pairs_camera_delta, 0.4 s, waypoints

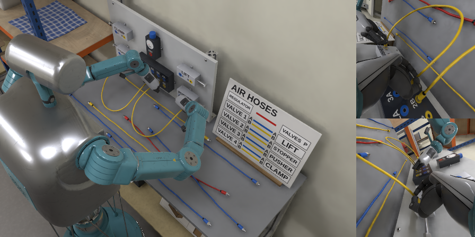R 31 -52 1629, 14 19 97, -63 -74 24, 0, tips 17 37 107, 19 54 109, 7 45 63. L -122 -159 1731, 6 11 99, -73 -68 12, 0, tips 17 -38 107, 19 -53 109, 7 -45 63. Base. Camera 1337, 0 -64 -77

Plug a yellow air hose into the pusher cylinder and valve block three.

R: position x=-1 y=+0 z=-1 rotation rx=+0.1 ry=+0.1 rz=+0.0 grip=+5 thumb thumb_x=+1 thumb_y=-5 thumb_z=+0 index index_x=-1 index_y=+9 index_z=-2 middle middle_x=+0 middle_y=-2 middle_z=+11 | L: position x=-1 y=+2 z=-1 rotation rx=+0.0 ry=+0.0 rz=+0.1 grip=+6 thumb thumb_x=+1 thumb_y=+7 thumb_z=+0 index index_x=-1 index_y=-10 index_z=-1 middle middle_x=-1 middle_y=+2 middle_z=+11 | base forward=+0 left=+0 turn_left=+0.0
